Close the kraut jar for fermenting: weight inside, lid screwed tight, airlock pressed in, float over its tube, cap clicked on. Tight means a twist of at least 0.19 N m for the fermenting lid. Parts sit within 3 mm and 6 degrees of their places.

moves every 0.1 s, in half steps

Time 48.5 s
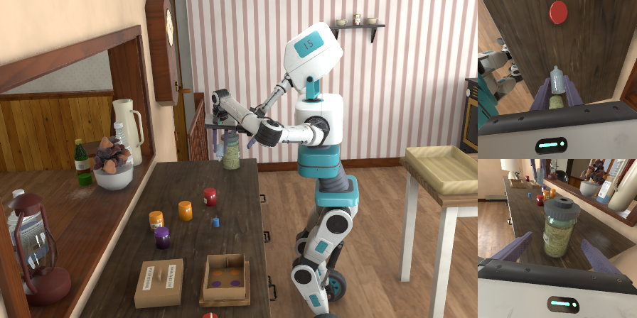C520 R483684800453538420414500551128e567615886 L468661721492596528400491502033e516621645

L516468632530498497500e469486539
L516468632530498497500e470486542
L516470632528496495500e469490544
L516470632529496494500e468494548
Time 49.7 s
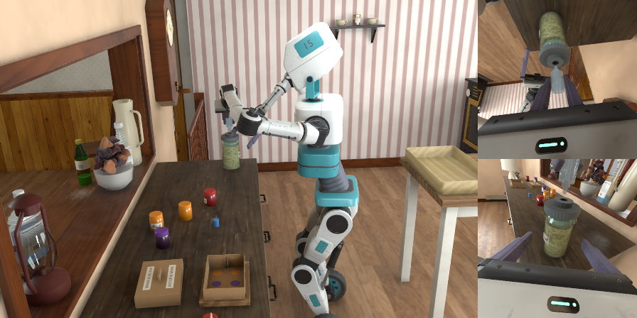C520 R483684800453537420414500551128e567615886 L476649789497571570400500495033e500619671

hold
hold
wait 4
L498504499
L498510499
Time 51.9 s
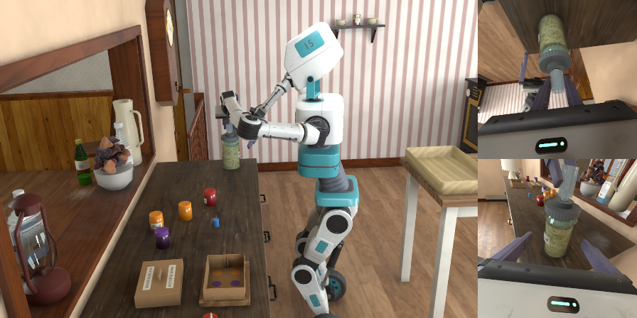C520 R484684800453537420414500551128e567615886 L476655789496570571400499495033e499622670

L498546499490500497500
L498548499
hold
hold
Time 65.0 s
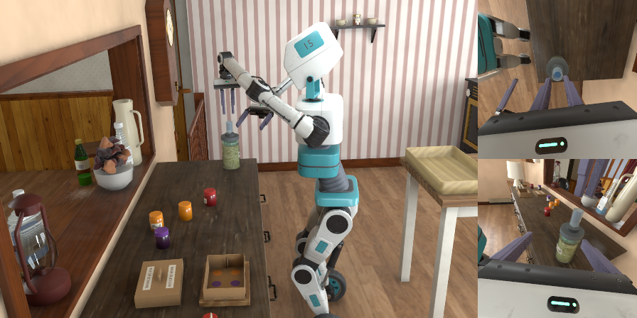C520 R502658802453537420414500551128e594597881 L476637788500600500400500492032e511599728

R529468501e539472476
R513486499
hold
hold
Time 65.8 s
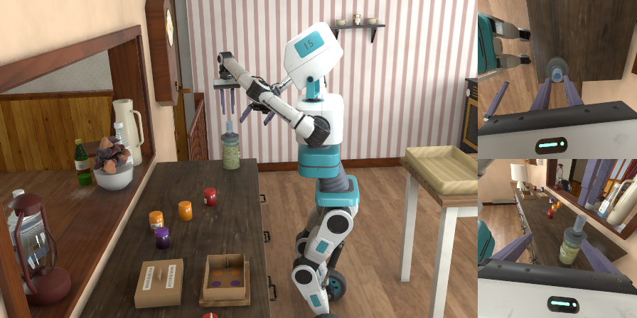C520 R505654801455537419413500549128e598593878 L476638786500600500400500490032e512599727

L501500498 B492500528
B490500536
B488499543
L500500497 B486499550
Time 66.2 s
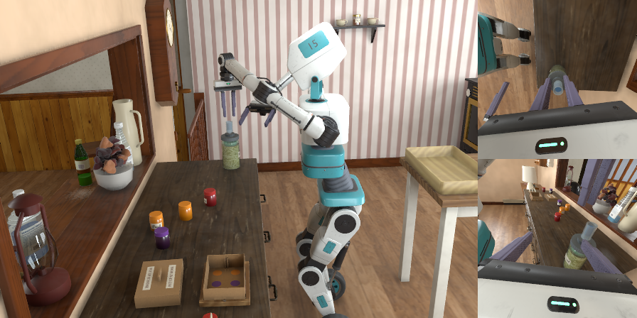C520 R505654790464537415408500539128e589593877 L478638773500600500402500479032e520598718

B484499556
B482499561
R501500498 B481499566
B480499571
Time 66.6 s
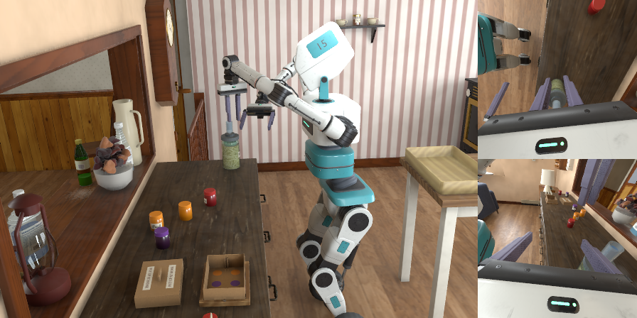C520 R508654773480537409402500521128e574593873 L484638750500600500408500461032e536598703

B479499574
B478498577
R500498500 B478498579
L500500500 B478498580
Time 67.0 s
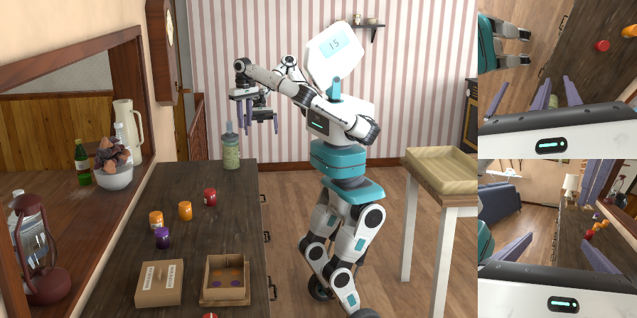C520 R516654751502537407400500497128e556593865 L498638724500600500420500441032e559598691

B477499580
B477499580
B478498579
B479498577
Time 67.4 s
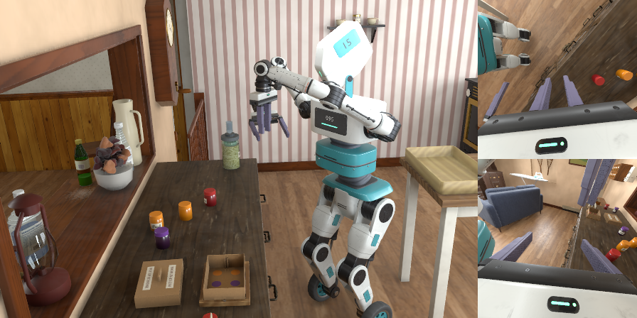C520 R530654732525537411404500473128e540593852 L519638701500600500437500423032e587599684

B479498573
B480499569
B482499565
B484499560
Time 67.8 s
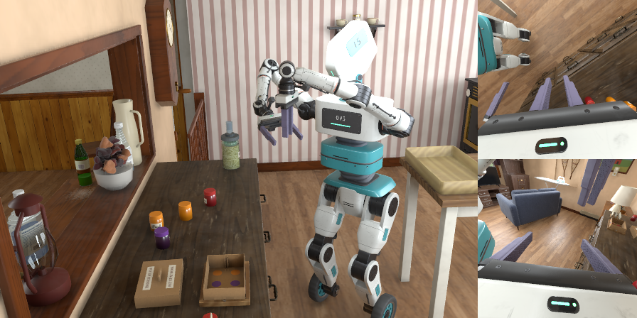C520 R545654718544537418412500452128e529593838 L542637685500600500455500411032e611599684

B485499554
L499500502 B486499548
B488500541
R499500502 B491500533
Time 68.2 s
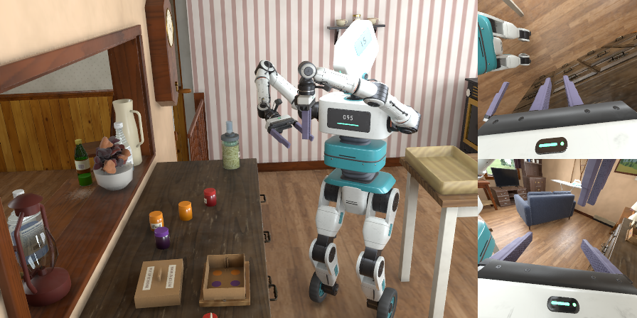C520 R557654710556537426420500440128e524593826 L559637678500600500469500405032e628598687

B493500525
L497500500 B495500518
R499500502 B497500510
L499500502 B500500503
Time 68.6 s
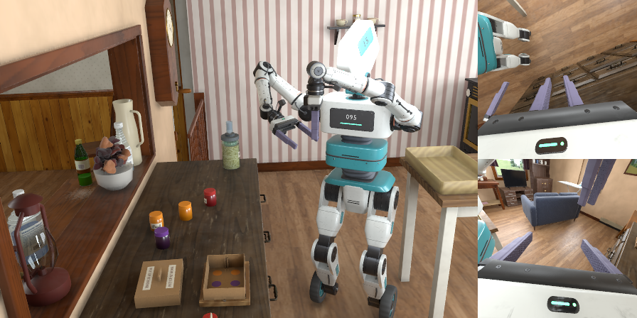C520 R562654708560537429424500435128e522593822 L566637676500600500475500403032e634599689

B506500502
B512500505
B519500508
B525500511
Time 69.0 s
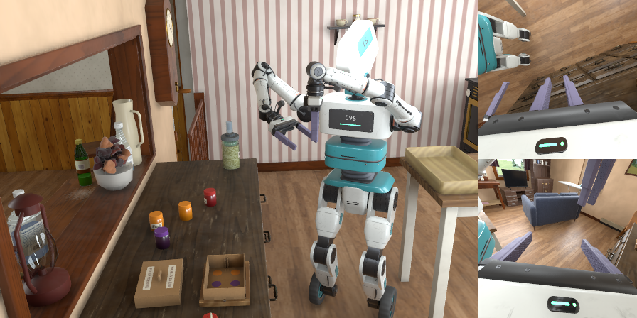C520 R561654703561537430425500434128e519593816 L564637671500600500476500403032e633598685

B532500514
B537501516
B543501518
B548501521
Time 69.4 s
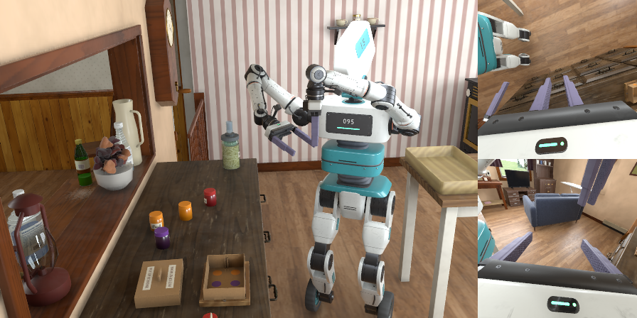C520 R557654685564537433428500431128e509593796 L562637653500600500481500402032e629598670

B552501523
L500502497 B556501525
B560501526
B564502528
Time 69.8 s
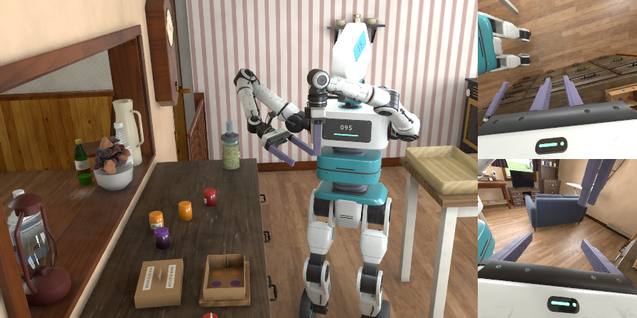C520 R552654657569537438434500425128e496593764 L560637626500600500489500401032e626599648

B567502529
L501500498 B568502530
B569502530
B571502530
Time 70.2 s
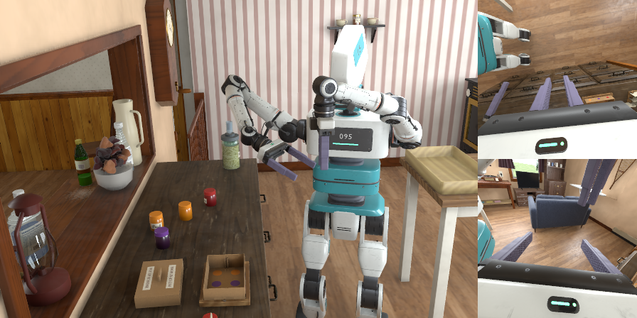C520 R549654623575537445441500419128e484593724 L560637592500600500498500400032e623599620

B571502531
B570502531
B569502530
B568502529
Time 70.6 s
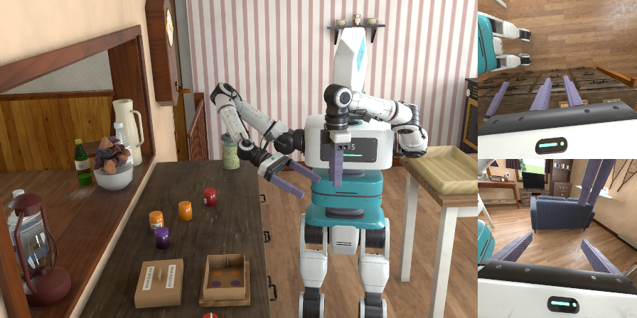C520 R550654587580537453449500414128e475593682 L563637558500600500507500400032e624599592

B566502528
B563502527
B559501526
B555501525
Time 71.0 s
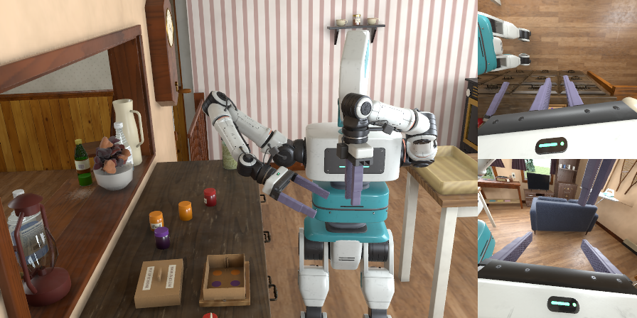C520 R553654555584537460456500410128e471593643 L569638527500600500516500401032e626599566

B551501523
B546501520
B541501517
B535500515
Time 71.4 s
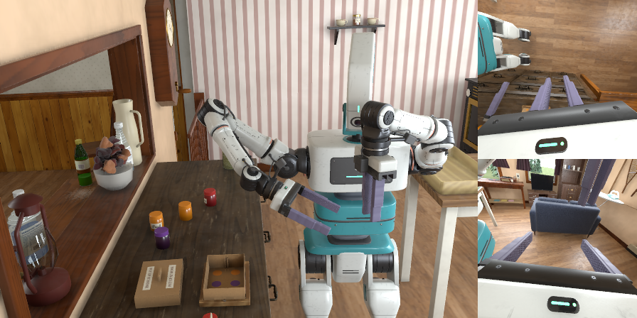C520 R557654532586537465462500407128e469593615 L575638504500600500522500402032e630599548

B529500513
B523500510
B517500507
B511500505
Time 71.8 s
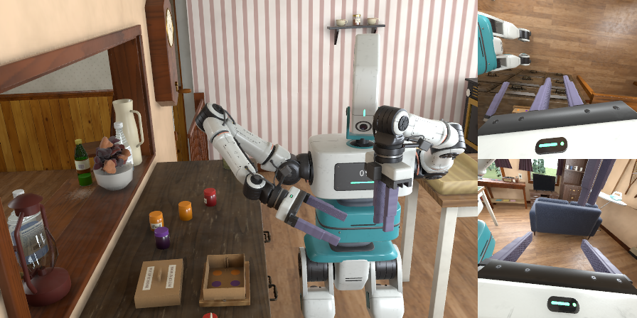C520 R560654520587537468465500406128e469593600 L579638493500600500525500403032e632599538

hold
hold
hold
R487506498505502503460
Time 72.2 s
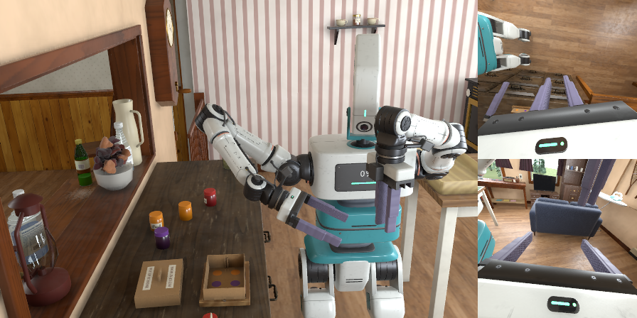C520 R560654519587537468466500406128e469593598 L579637493500600500526500403032e632599537

R470516491513504507460
R446526486522510514460
R423536484533514519500e532464496
R400546478540518524500e524476490
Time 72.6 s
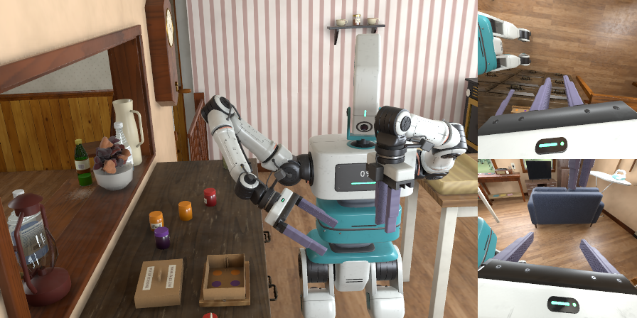C520 R549659516581550470459512410111e475586598 L579637492500600500526500403032e632598537

R384554473543524529460e521482478
R378556474547528531477e519484470
R375554475544530531500e514492461
R374556473540532534500e510500455
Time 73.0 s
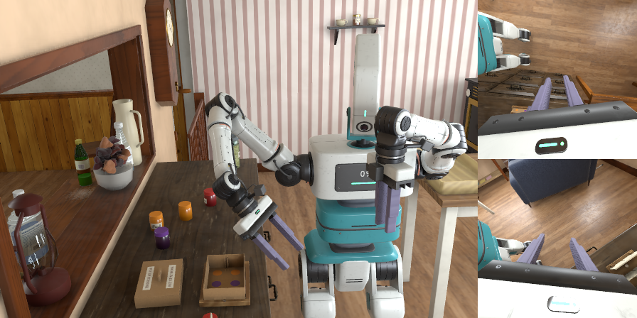C520 R522671511562575477438529427066e479584592 L579637492500600500526500403032e632599537

R377556473539534535500e506506450
R377556473536538536500e503510448
R375556475532540538500e501516444
R377558476529540538500e499524443
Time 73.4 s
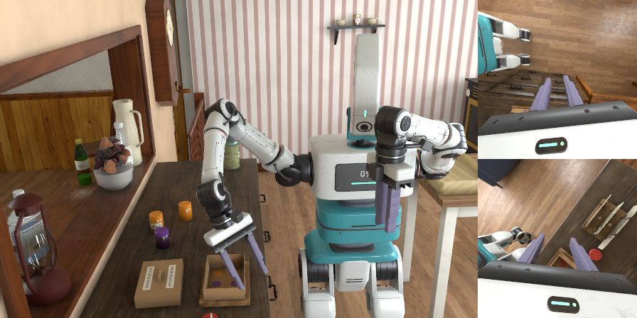C520 R494683505534593487413525457066e479586580 L579637492500600500526500403032e632598537

R380558475525540537500e496532440
R396554477519536536500e495534445
R417548482515530530500e495534455
R444536489509522521500e495528469
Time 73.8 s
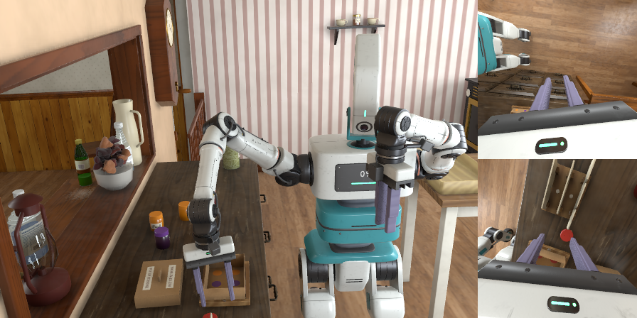C520 R471695500506600498401506485066e478594568 L579637492500600500526500403032e632599537

R466524493505514513500e494520484
R485512497
hold
R500500500499500502500
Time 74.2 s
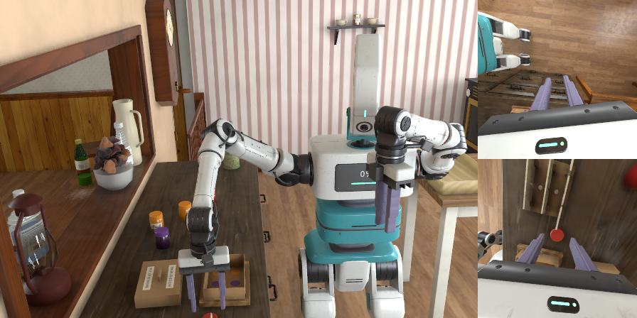C520 R466698500501600501400501492066e477597565 L579637492500600500526500403032e632599537

R500500500
hold
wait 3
R501500498
hold
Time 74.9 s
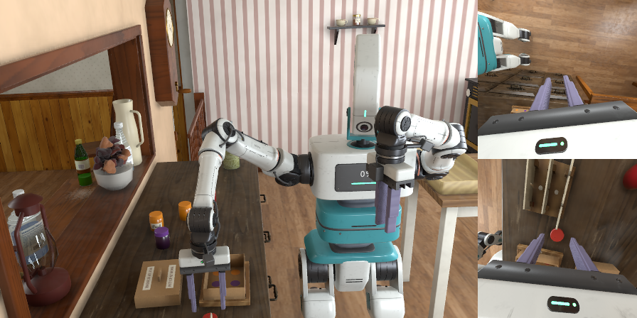C520 R466698499500600500400500492066e477597565 L579637492500600500526500403032e632599537

hold
hold
R501512498
R501524498e488516496
R501534498e482526497
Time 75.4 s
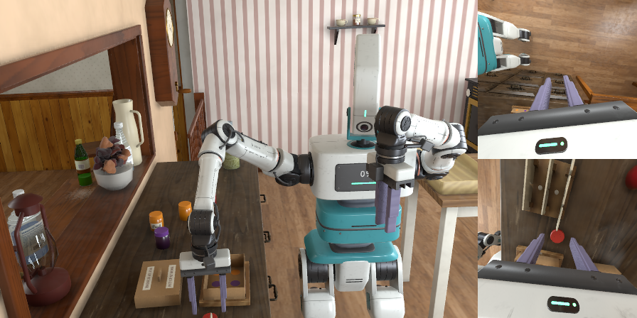C520 R467701499500600500400500492066e476598565 L579637492500600500526500403032e632598537

R502538497500500500462e489524492
R501530498
R501516498
hold
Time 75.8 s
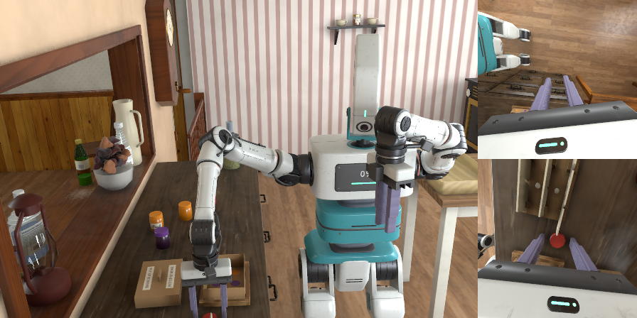C520 R467707499500600500400500492056e475602563 L579637492500600500526500403032e632599537

R500502500
hold
hold
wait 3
R499492502
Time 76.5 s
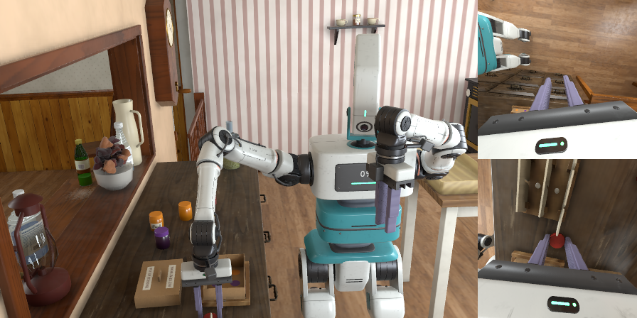C520 R467707499500600500400500492040e475602563 L579638492500600500526500403032e632599537

R502480504
R509460511
R513442519
R518432530
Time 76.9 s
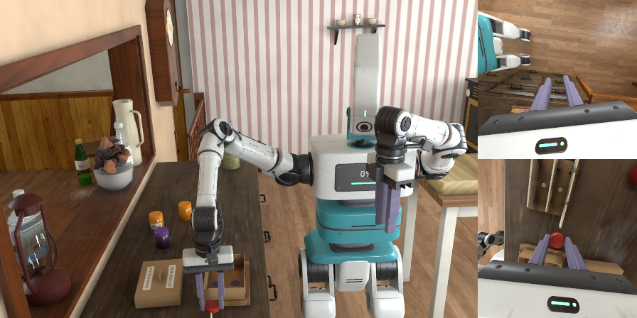C520 R469697502500600500400500492040e475597568 L579638492500600500526500403032e632599537

R520434534e490478552
R516450526e488490541
R510470517
R507488507
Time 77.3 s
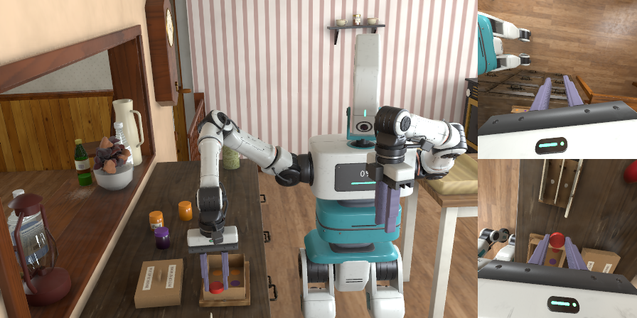C520 R472687507500600500400500492040e474593577 L579638492500600500526500403032e632599537

R503496502
R500500500
hold
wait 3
B496500500
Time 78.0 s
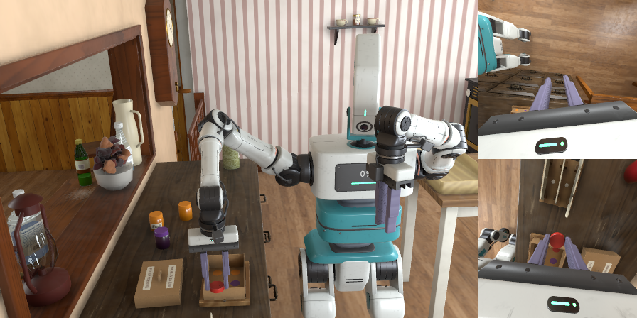C520 R472687507500600500400500492040e474593577 L579637492500600500526500403032e632598537

B491500500
B486500500
B481500500
B476500500
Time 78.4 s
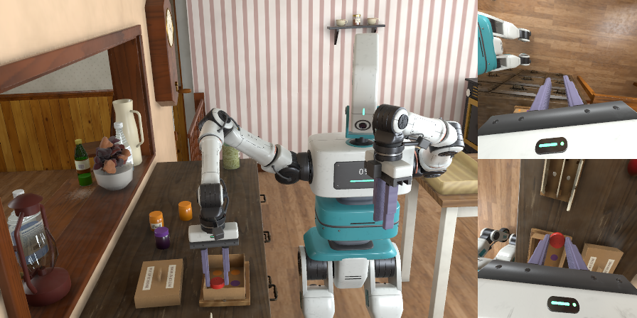C520 R472687513500600500400500492040e474593583 L579638498500600500526500403032e632598543

B472500500
B468500499
B464500499
B460500500
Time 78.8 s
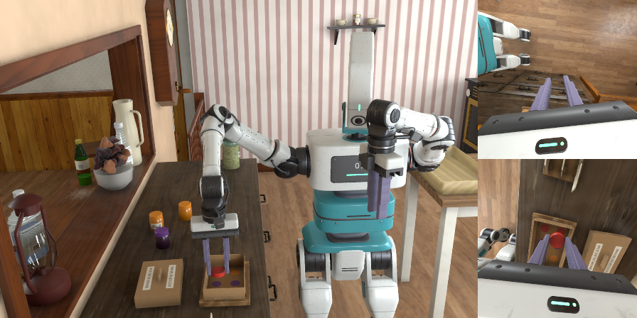C520 R472687527500600500400500492040e474593597 L579638512500600500526500403032e632599557

B456500500
B452500499
B449500499
B445500500
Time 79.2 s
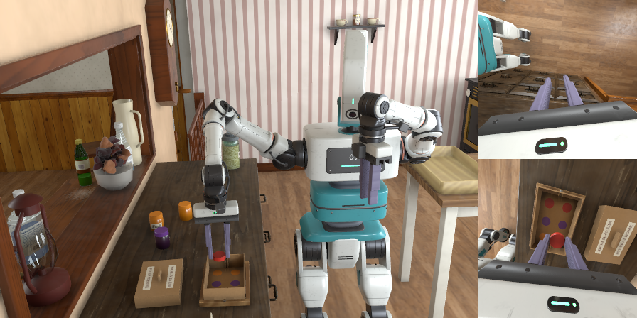C520 R472687549500600500400500492040e474593619 L579638533500600500525500403032e632599578

B442500500
B440500499
B437500499
B435500499
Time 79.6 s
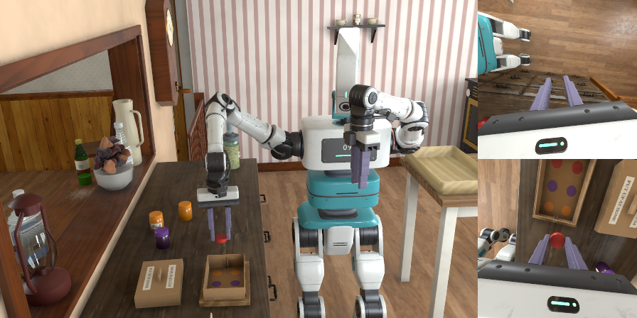C520 R472687576500600500400500492040e474593646 L579638560500600500525500403032e632598605

B433500499
B431500499
B429500499
B428500499
